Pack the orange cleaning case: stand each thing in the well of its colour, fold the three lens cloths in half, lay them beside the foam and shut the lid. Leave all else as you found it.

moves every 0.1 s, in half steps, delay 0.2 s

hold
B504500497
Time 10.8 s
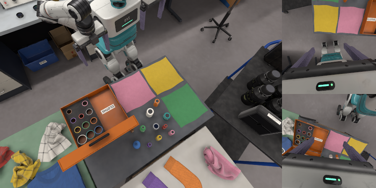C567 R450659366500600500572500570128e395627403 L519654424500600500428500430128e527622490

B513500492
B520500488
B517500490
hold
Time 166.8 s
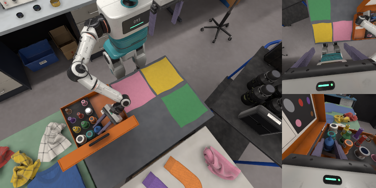C567 R440738284434547441433500574042e427663345 L530631390500600500419500441128e547600454

hold
hold
hold
hold
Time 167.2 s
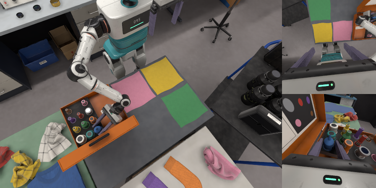C567 R440738284435547441433500574053e427663345 L530631390500600500419500441128e547600454

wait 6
R507494507 L516514500500500500495
R516488514 L534528502500502500487
R523484521 L550540503
R527480524 L558548502500502500477
R531474528 L566558503500502500500
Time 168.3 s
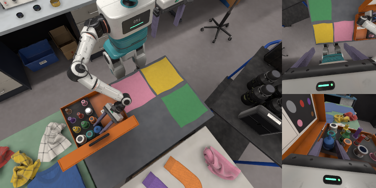C567 R442736286435547441433501574053e427662345 L535635391500600500419500442128e551600456

R534468531 L572564503500502500489e557512526
R536456533 L574566504500502500500e553514523
R534448533 L570570501500504500490e552518519
R535446539504496499500 L565576498
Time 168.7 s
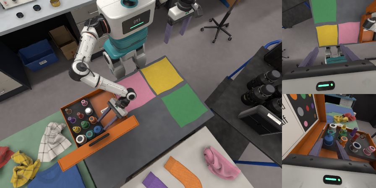C567 R450730292435547441433501574053e430660345 L550649391500600500418500443094e563601461

R536450549506494497500e503468504 L559580498500502500491
R534458561511490491500e491464507 L551584497
R531468569516486488500 L545586494500502498492
R527476570516484488500e477474507 L538590491
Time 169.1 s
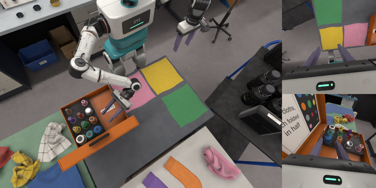C567 R458718302438551440430500572053e431653345 L564666391499600500416500445075e575606464

R525480568516484486497e482462512 L532592490498500500492
R524482564516486486500e482464512 L528594489
R523484559515488490500e486470512 L524592489500500500494e534544484
R520486551515488492500e489476509 L518584488
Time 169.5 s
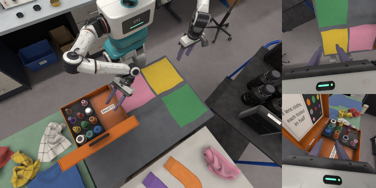C567 R464713317452563439422500562052e427646347 L572686389500600500416500445059e582613463

R517488543513490492500e489482509 L515572490500500500497
R513490536509492491500e493480509 L511556493
R510492530507494495500e497474510 L509542495
R506496517e501482506 L506524497
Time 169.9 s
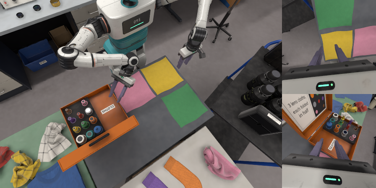C567 R468710328462572442416500555050e424640350 L576704387499600501416500446050e588621459

R503500504502500498500e500496502
Re498502500
R498500500500500500500
hold
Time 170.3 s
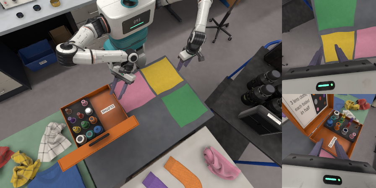C567 R469709331465574443415500553050e424637351 L577708386500600500416500446050e589624458

hold
R502500500
R504502501502496502500
R506502503505492505500
R507502505507486507500
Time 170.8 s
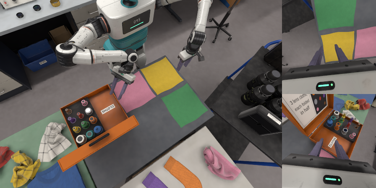C567 R469709331465574443415500553050e423637351 L577708386500600500416500446050e589623458

R511504508509482509500
R515506510512478514500
R517506512514474516500
R519506513514470516500
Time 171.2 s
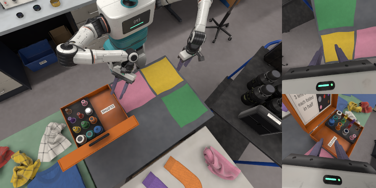C567 R471709332466575443411493544050e424637351 L577708386500600500416500446050e589623458

R520506515518466518500e512504498
R524508517519462521500e517508496
R526510519519458523500e517508494
R527510524521454523500e517508496
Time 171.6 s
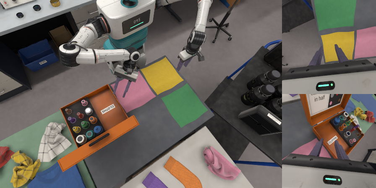C567 R475711335469578445405477521050e427637350 L577708386500600500416500446050e589624458

R529510526523450525500e517506496
R531512526525446525500e517508496
R533512528525444525500e521506497
R532512532525440527500e523506497
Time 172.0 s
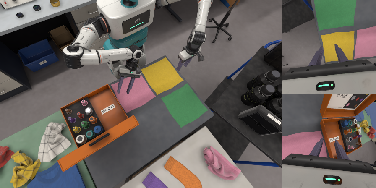C567 R481713340473581448410459483050e431639349 L577708386500600500416500446050e589624458

R534512537525436527500e523508497
R533512539525434527500e523510497
R533512539525432527500e523512497
R533512541527430528500e523512497
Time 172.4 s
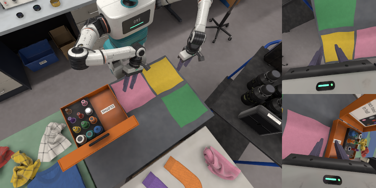C567 R488716347479586453438451439050e436640349 L577708386500600500416500446050e589623458

R533512545525428525500e523512497
R534510547525426523500
R532510547523426523500
R530510546523426521500
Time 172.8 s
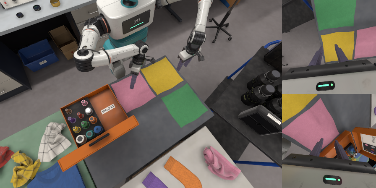C567 R496718356484590460489458410050e442643348 L577708386500600500416500446050e589623458

R530508550524424519500
R528506550522424517500
R526506550520426517500e522520499
R526506550518428514500
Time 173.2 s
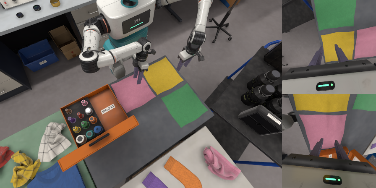C567 R504720368490595470553479418050e448645348 L577708386500600500416500446050e589623458

R524504548519430513500
R522502547517432510500
R520502547517434508500
R516502544515438506500
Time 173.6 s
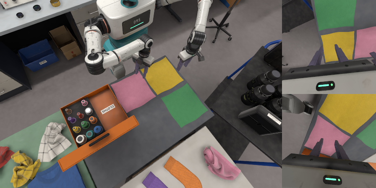C567 R508721378493597478587495450050e453648348 L577708386500600500416500446050e589624458

R515500542514442504500
R515498540514444504500
R513498538512448504500
R512498534512454502500
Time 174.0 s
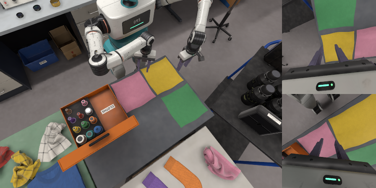C567 R512721388497599487600502496050e456651348 L577708386500600500416500446050e589624458

R510500530510458501500
R509498527508464501500
R507498525506468499500
R504498519506474499500
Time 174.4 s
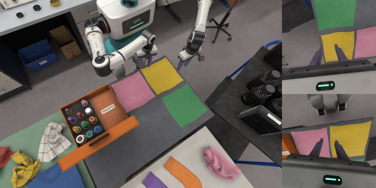C567 R515721395499600495595503532050e460653349 L577708386500600500416500446050e589624458

R502498514506480499500
R503498510504486501500
R503500506502490500500
R501500504
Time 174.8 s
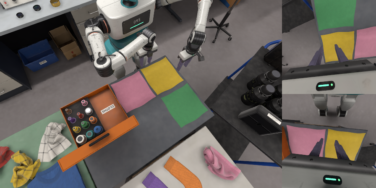C567 R516720400500600499586500551050e461655349 L577708386500600500416500446050e589624458

hold
hold
hold
R511508508 L493514491
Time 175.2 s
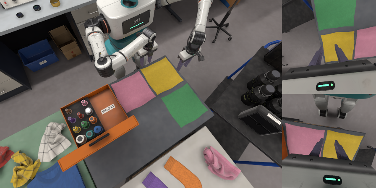C567 R516720401500600500584500555050e462655349 L577708386500600500416500446050e589624458

R522518515 L486528484
R532526520 L482540480
R537528525500502500500 L479546475498502500500
R541532529 L474552470
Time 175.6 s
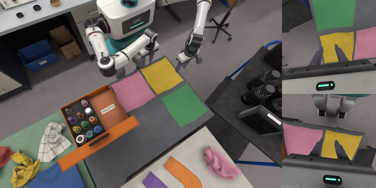C567 R520723403500600500584500554050e465656350 L575712384500600500416500446050e588625456

R544536532500502500500 L472558468500502500500
R548540534500502498500 L472566468500504500500
R550542535500502498500 L472572470e482534455
R543546530500502498500 L479572477e487538462
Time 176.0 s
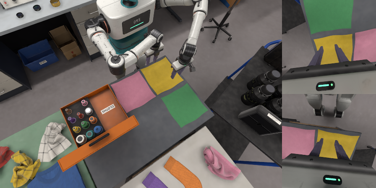C567 R529730409499600500585501553050e475660355 L569724377500600500415500447050e586631448

R531548522500502498500 L486566484e501548474
R520548515 L493560491e508548483
R513544510 L498554498e504532488
R505540505 L500544500e499522490
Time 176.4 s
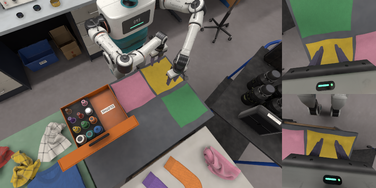C567 R538742416500600500585500552050e486667362 L565741373500600500415500448050e584643438

R502532502 L500534500e499518492
R500524500 L500526500e501516494
R500516500 L500520500
R500508500
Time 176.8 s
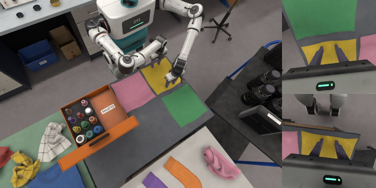C567 R538749416500600500585500552050e487670363 L564748373500600500415500448050e584646437

R500504500
L500504500500502500500
hold
R500504500500500500490 L500504500500500500490
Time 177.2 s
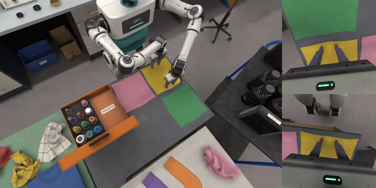C567 R538750416500600500585500552050e487671363 L565750373500600500415500448050e584648436

R500504500500500500490 L500504500500500500490
R500504500500500500490 L500504500500500500490
hold
hold
hold
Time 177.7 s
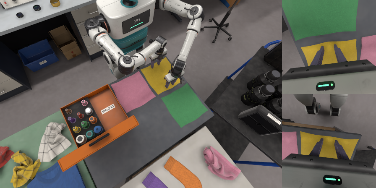C567 R538750416500600500585500552042e487671363 L564750373500600499415500448041e584647436

R500504500500500500490 L500504500502500500490
R500504500500500500490 L500504500502500500490
hold
L500504500500502500503
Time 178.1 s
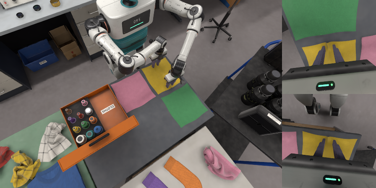C567 R539750416500600500585500552032e487671363 L564750373500600500415500448032e584648436

R500504500500500500490 L500504500500502500490
R500504500500500500490
R500504500502500500503 L500504502500500502490
L502504502500500500503
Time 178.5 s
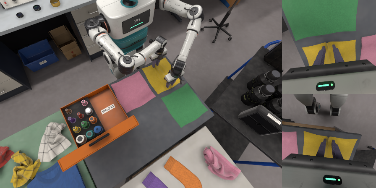C567 R538750416500600500586500552023e487671363 L564750373501600500414500449034e584648436

R500504500500500500493 L502504500500500500494
hold
L500504500500498500490
L500504500500498500490
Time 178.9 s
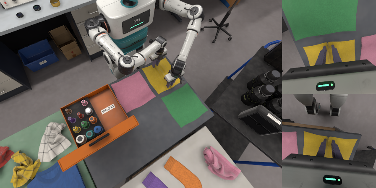C567 R538750416500600500586500552022e487671363 L564750373500600500414500449025e584647436

hold
hold
R500504500500500500492 L500504500502500500492
L500504500502500500492
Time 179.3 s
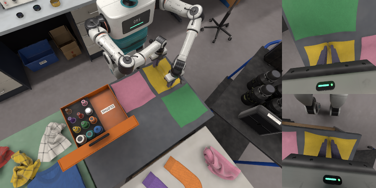C567 R539750416500600500586500552016e487671363 L564750373500600499415500448016e584647436

L500504500500502500492
hold
hold
L502504502500500502503
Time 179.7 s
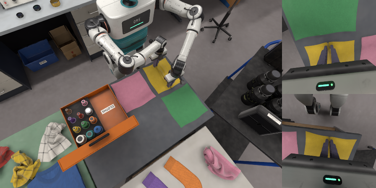C567 R538750416500600500586500552007e487671363 L564750373500600500414500448006e584648436

L502504502500498502495
hold
L502504500502500500500
hold
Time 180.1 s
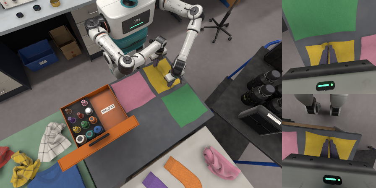C567 R538750416500600500586500552007e487671363 L564750373500600499414499448006e584648437

L500504500
hold
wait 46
R502496500 L500496500
R502490500 L500488500
